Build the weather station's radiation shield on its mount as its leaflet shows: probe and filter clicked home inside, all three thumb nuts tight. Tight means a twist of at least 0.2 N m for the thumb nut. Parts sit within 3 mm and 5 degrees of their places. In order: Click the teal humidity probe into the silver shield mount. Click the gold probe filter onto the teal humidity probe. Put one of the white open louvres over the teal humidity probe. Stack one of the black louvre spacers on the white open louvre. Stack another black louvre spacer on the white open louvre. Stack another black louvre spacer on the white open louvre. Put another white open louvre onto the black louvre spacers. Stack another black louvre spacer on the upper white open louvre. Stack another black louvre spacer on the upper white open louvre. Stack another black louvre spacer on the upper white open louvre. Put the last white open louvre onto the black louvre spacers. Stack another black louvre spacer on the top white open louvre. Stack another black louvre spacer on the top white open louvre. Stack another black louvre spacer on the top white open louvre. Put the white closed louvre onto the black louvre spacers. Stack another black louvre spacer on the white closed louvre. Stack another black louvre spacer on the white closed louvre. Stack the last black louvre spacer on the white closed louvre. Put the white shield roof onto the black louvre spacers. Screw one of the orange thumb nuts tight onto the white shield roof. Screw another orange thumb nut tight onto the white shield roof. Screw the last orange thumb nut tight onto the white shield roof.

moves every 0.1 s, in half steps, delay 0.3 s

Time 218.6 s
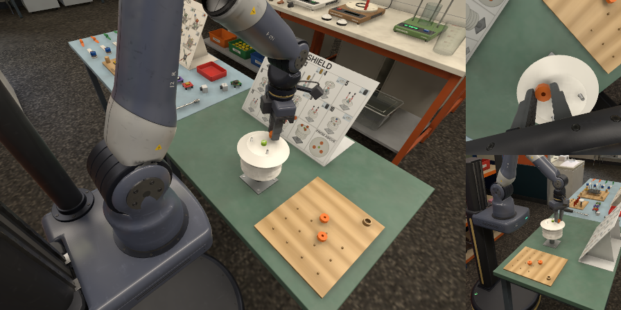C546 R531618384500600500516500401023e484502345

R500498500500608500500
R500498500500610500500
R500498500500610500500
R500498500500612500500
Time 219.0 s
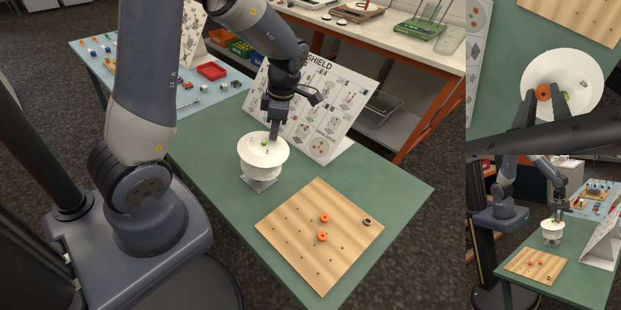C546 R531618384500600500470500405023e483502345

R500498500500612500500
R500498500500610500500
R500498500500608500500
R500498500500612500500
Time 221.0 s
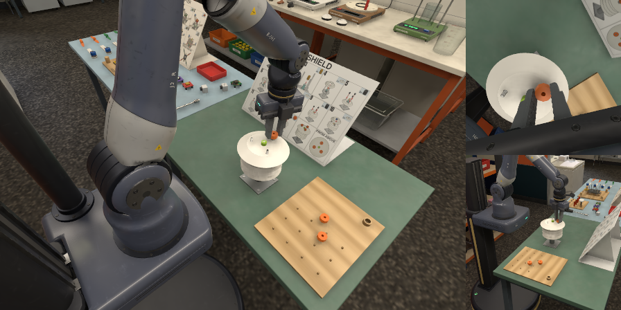C546 R531618385500600501597500523023e484502345

R499498499500560500500
R499498499500522500500
hold
hold
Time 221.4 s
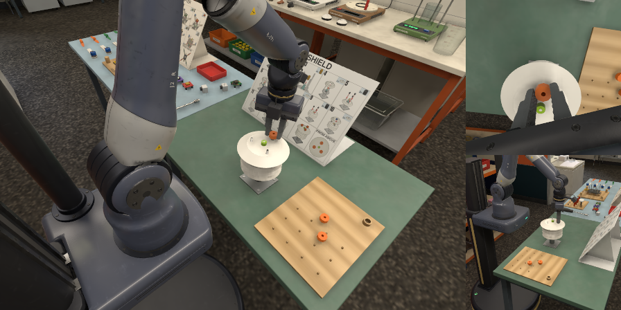C546 R531618385500600501587500450023e484502345

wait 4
R497498500500500500510
R497498500500500500508
hold
hold
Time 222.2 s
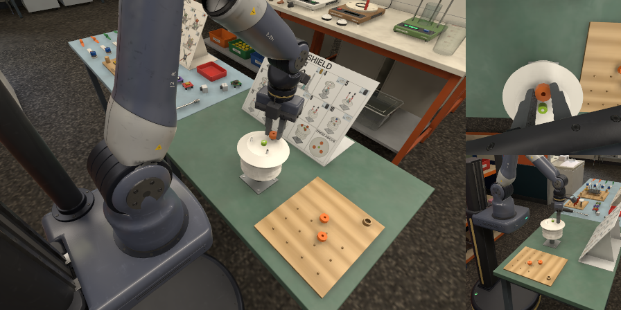C546 R531618385500600501585500447023e483502345

R500500497500490500500
R500498497500452500500
R501498499500416500500
R500500500500400500500
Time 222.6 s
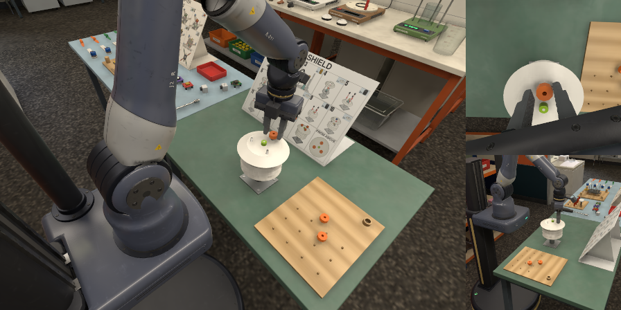C546 R530618385500600501585500448031e483502345

R499500499500396500500
R499500499500396500500
R500498497501396501500
R500498497501398501500
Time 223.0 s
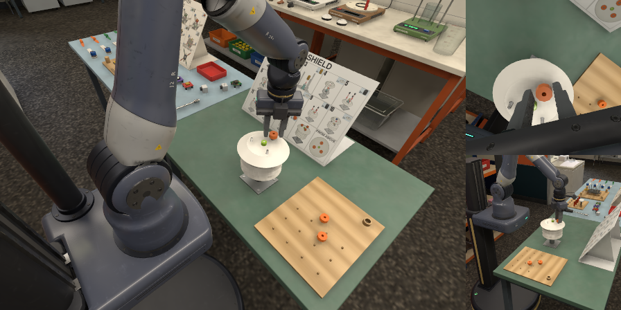C546 R531618385500600500600500507031e483502345

R501500499500398500500
R500500500500396500500
R499498499500398500500
R499498499500396500500
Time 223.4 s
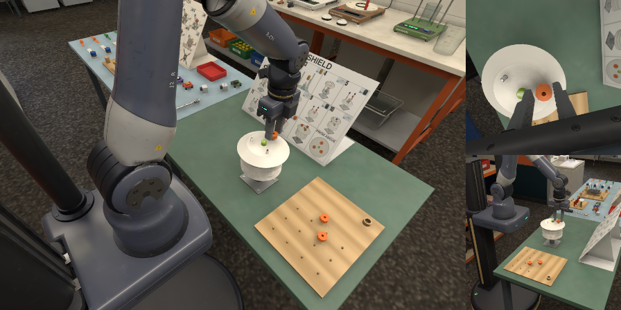C546 R531618385500600501572500569031e483502345

R499500499500404500500
R500500497500444500500
hold
hold
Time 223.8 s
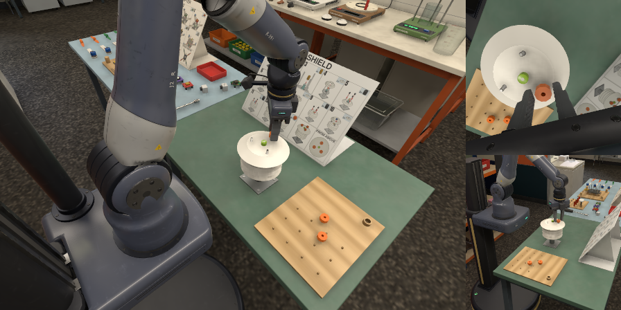C546 R531618385500600500493500600031e483502345

R500500500500500500483
hold
hold
hold
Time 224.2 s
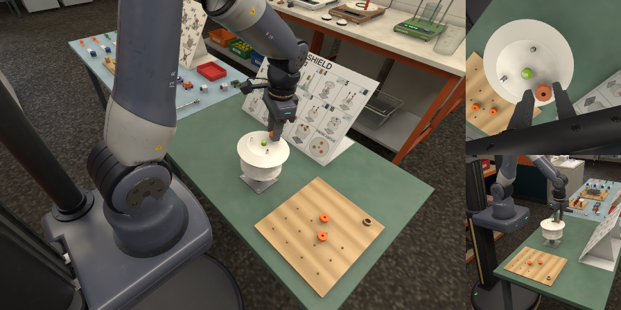C546 R531618384500600500477500597031e483502345

hold
hold
R500498500500520500500
R500498500500540500500
R500498500500546500500
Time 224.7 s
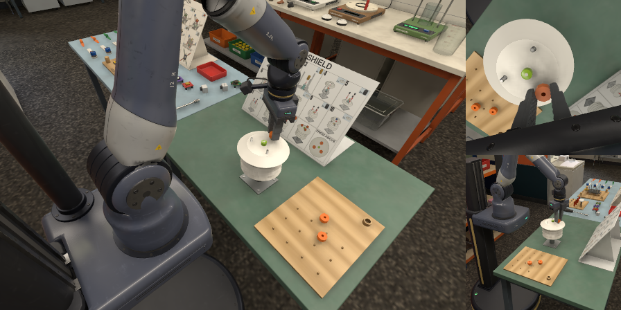C546 R531618384500600500477500597022e483502345

R500498500500546500500
R500498500500546500500
R499498499500546500500
R499498499500546500500
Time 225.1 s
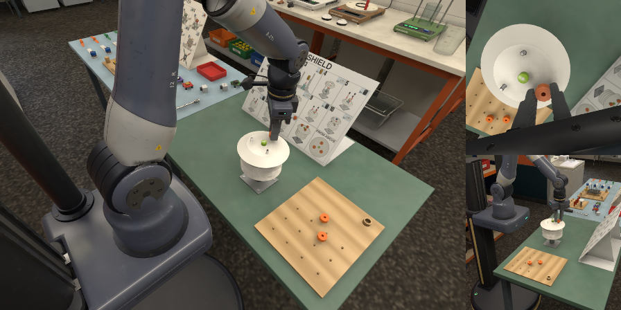C546 R531618384500600500505500600022e483502345

R499498499500546500500
R499498499500546500500
R499498499500544500500
R499498499500546500500
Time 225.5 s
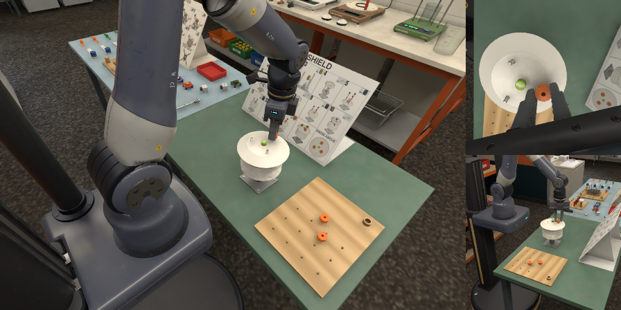C546 R531618385500600500539500592022e483502345

R500500497500488500500
R500500497
hold
R499500499500498500500
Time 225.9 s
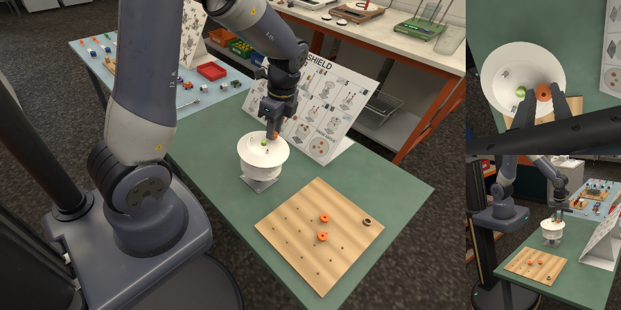C546 R531618385500600500563500578024e483502345

hold
R499500499500506500500
R499500499500522500500
R499500499500532500500
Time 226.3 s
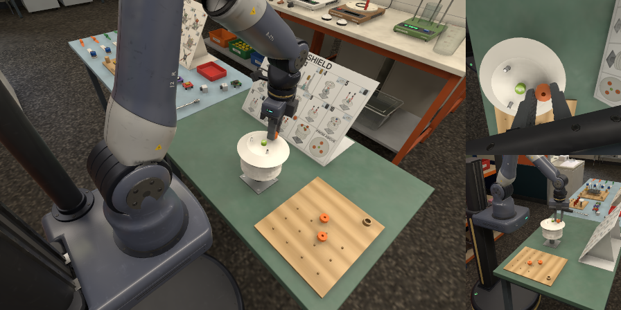C546 R531618385500600500552500586023e483502345

hold
R500500497500508500500
hold
hold
